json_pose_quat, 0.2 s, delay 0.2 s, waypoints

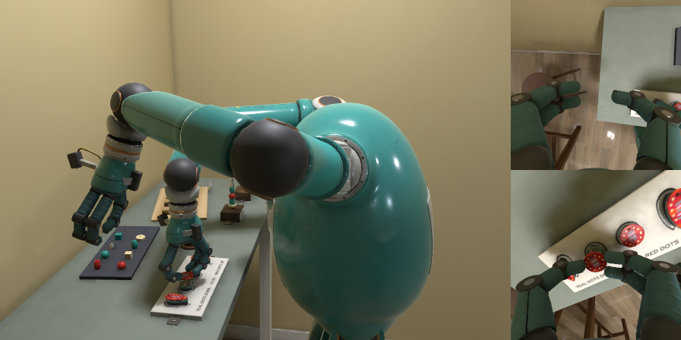R 312 184 43, 0 3 -100, -48 -88 -3, 24, tips 0 -22 130, 12 19 130, -12 18 131. L 388 399 233, 31 14 -94, 2 -99 -14, 40, tips 0 29 129, 12 -28 131, -12 -28 131. Base. Camera -3 1073 577, 17 -94 -30, -99 -17 -1
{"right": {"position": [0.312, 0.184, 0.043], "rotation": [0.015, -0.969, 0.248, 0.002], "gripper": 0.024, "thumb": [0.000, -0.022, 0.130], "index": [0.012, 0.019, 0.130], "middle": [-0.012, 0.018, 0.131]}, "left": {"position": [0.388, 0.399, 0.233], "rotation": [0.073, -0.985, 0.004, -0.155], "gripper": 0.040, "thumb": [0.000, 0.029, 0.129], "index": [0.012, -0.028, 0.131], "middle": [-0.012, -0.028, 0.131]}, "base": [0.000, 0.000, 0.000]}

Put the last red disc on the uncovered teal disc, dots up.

{"right": {"position": [0.312, 0.184, 0.038], "rotation": [0.017, -0.969, 0.248, 0.003], "gripper": 0.009, "thumb": [0.000, -0.019, 0.128], "index": [0.012, 0.016, 0.130], "middle": [-0.012, 0.016, 0.129]}, "left": {"position": [0.388, 0.398, 0.234]}}
